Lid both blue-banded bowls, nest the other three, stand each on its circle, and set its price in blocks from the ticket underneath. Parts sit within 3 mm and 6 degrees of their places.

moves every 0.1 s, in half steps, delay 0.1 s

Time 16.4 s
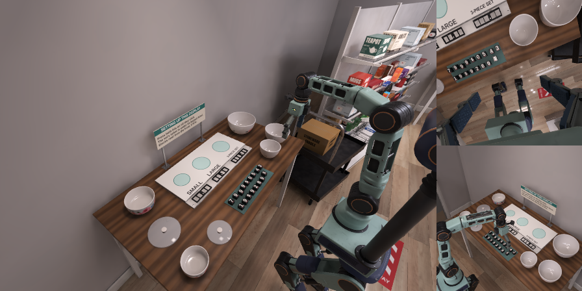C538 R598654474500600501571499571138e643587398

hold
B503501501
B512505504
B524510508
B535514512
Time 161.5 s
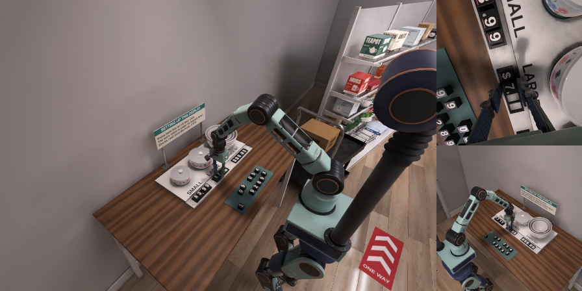C538 R503726469500600501419500559038e543594422

R509446492
R534456464e528452466
R564486436500498500503e532450461
R575500424
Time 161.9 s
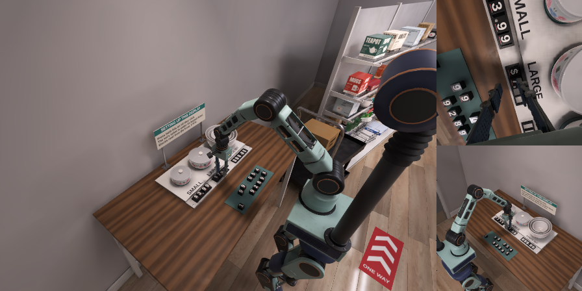C538 R510718462499600501419499558041e549584416

R580502424
R575504424
R573506425
R562504437499498498500
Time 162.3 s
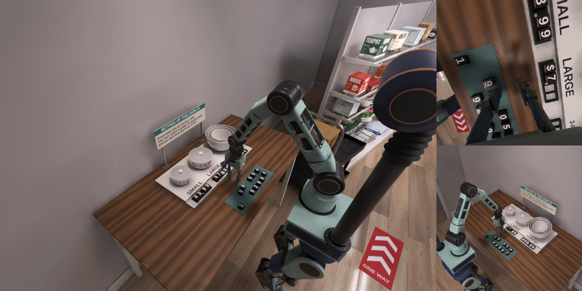C538 R525719447499600501419498558041e556576411

R547504454
R526502474
hold
hold
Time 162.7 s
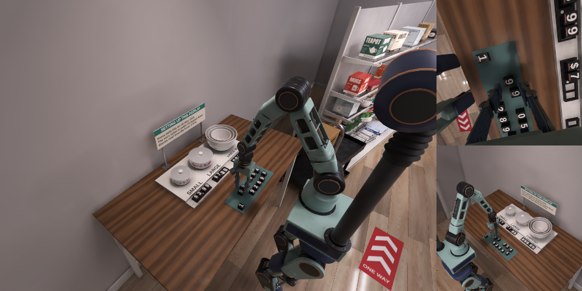C538 R534719439499600501418499557041e561572408

R500502500
R500504500
R500516500
R498530501
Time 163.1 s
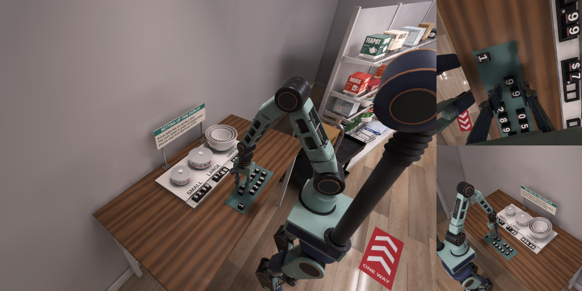C538 R534720439499600501418499557041e561572408

R500534500
R500530500500500500484
R500520500
hold
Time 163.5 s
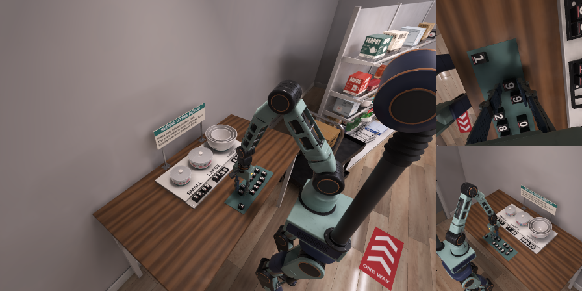C538 R534727438500600501418500557040e557576412

R500502500
hold
hold
R500500500500500500495
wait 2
R500474500e509486477
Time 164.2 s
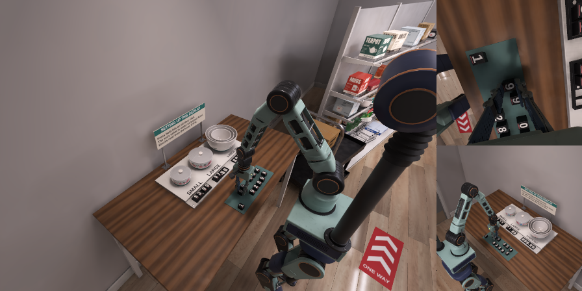C538 R534727439500600501418499558029e556577413

R497450507
R482448528
R466460555
R453478572499502498500
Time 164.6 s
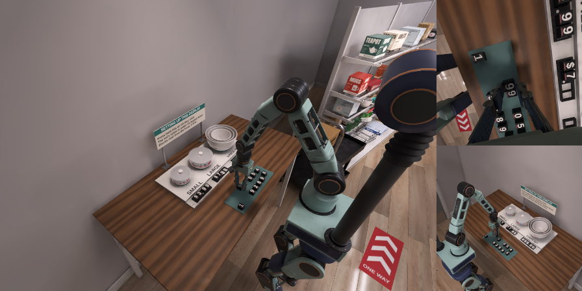C538 R531718443499600501418499558029e560573408

R450490579
R448496582
R446496584
R447500581e467542535
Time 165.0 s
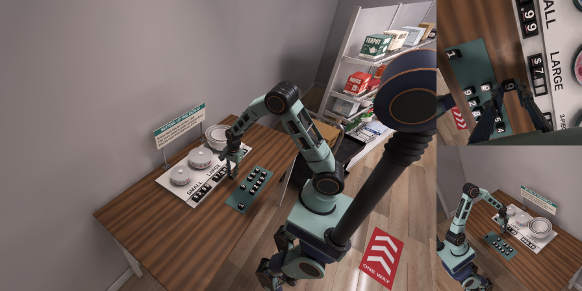C538 R520716460501600500419501558029e555578414

R450504579501502502500e468544532
R458512564
R471518544
R485514521
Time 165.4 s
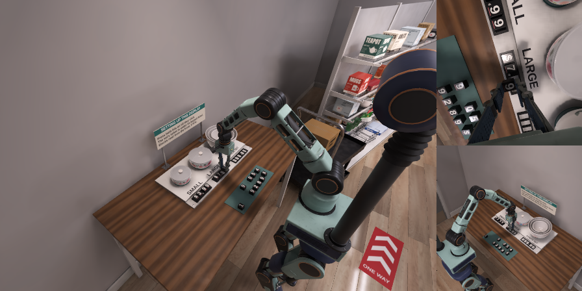C538 R510717476501600500419501559029e548588422

R495504508
hold
hold
R500518500
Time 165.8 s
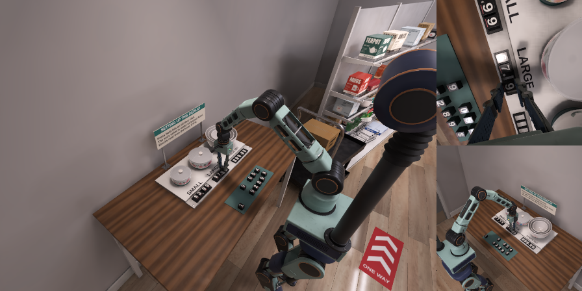C538 R509718477500600500419500559029e547590424

R500534500
R500534500
R500524500
R501514497
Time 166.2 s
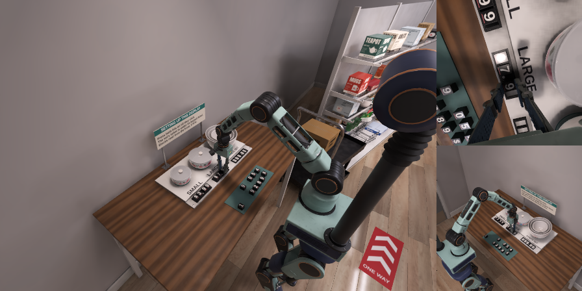C538 R509724478500600500419500559029e546593426

R499504498501500502510
R500502500500500500509
R500504500500500500500
hold
